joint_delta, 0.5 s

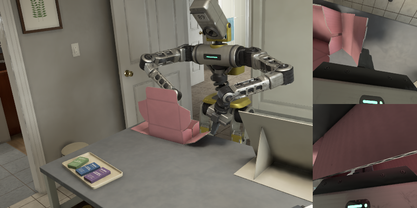R joints 91 20 -124 104 46 -70 119, 484 -109 883, 54 -17 -82, 29 96 -1, 2. L joints 79 57 -92 95 100 -67 34, 460 233 938, 1 -34 -94, -2 94 -34, 0. Torso joints 469. Base. Camera 1630 1032 1561, -67 -67 -31, -68 72 -9

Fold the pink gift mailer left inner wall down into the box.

R489500495495482508513498 L559404503531492473640559 B500500500
